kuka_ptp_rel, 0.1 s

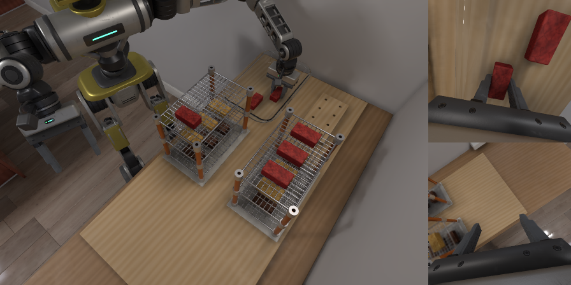R joints 127 57 -104 128 -93 83 74, 420 -210 303, 51 -4 -86, -7 -100 1, 80. L joints 75 83 -95 88 -91 70 -67, 375 509 38, 0 -1 -100, -95 -31 0, 32. Torso joints 396. Base. Camera 840 -101 828, -44 28 -85, 56 83 -1

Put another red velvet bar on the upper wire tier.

R: PTP_REL {A1 0.01, A2 0.05, A3 0.00, A4 0.04, A5 -0.01, A6 0.00, A7 -0.01}
L: PTP_REL {A1 0.50, A2 0.41, A3 0.49, A4 0.50, A5 -0.03, A6 1.00, A7 0.05}
L: GRIP(30.9)
